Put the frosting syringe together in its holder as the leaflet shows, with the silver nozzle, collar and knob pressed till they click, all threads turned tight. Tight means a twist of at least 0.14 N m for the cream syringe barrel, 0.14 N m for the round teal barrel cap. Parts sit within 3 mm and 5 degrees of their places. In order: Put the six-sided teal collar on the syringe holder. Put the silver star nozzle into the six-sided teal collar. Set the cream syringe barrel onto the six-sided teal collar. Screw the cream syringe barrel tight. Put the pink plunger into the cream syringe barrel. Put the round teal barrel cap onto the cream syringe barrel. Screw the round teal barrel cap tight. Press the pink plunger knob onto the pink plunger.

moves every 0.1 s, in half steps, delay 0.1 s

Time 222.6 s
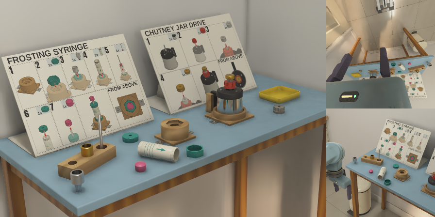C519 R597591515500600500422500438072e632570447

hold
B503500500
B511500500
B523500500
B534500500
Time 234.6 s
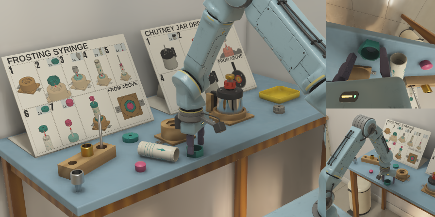C519 R516653590500600499455499411060e546534553

R500500500
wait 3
R500500500500500500460
R500500500500500500460
R500500500500500500460
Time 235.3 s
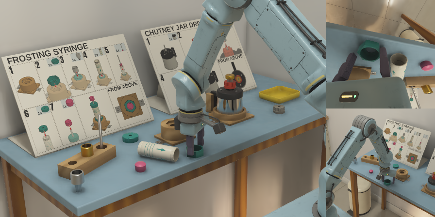C519 R516653590500600500455500410057e545535553

R500500500500500500460
R500500500500500500490
R500500500500500500490
R500500500500500500490
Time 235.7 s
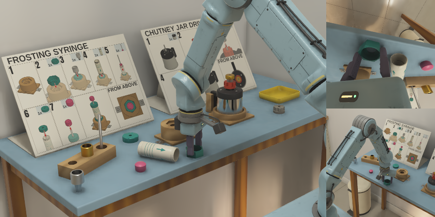C519 R516653590500600500455500410045e545535553

hold
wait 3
R500484500
R499466502
R495452509500506500500
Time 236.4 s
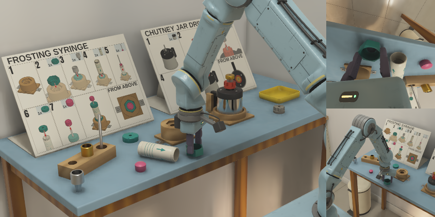C519 R516651590500600500455500410044e546534553

R486448522500512500500
R473450544500518500500
R462462561500524500500
R456474572500528500500
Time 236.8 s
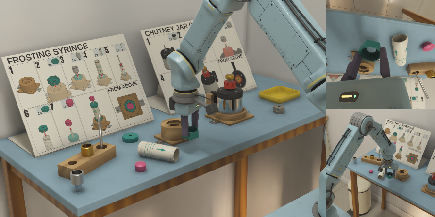C519 R511640597500600500446500416045e547530550

R452480574500528500500
R452484574500528500500
R453488572500526500500
R464490560500522500500
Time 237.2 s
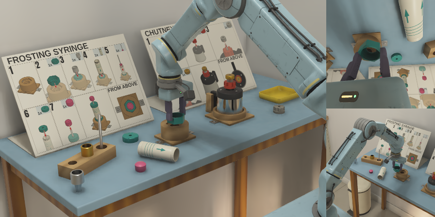C519 R501635613500600499429500429045e541540555

R473490544502516501500
R485494524502508501500
hold
hold
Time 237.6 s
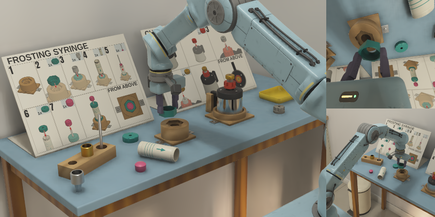C519 R496634621500600500423500436044e538548559

R500500500
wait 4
R515502502
R526504504500502500500
R526510504
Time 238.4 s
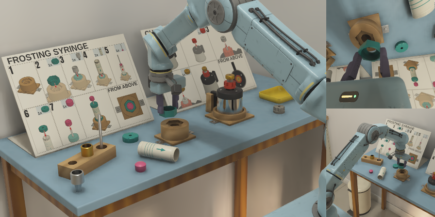C519 R497634621500600500423500436044e538548559

R516518500
R507522500
R502524501
R500522500
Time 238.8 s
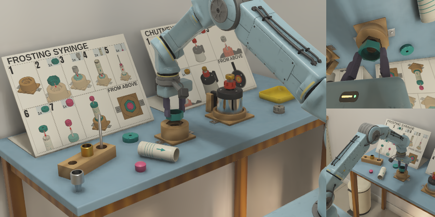C519 R501638621500600500422500437044e540548560

R500518500
R500516500
R500516500
hold
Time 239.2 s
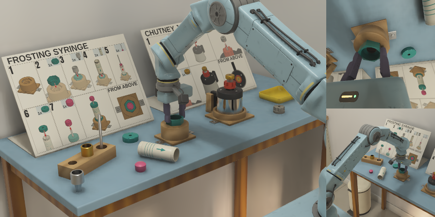C519 R501642622500600500422500437045e539550562

hold
R500512500
R500518500
R500518500
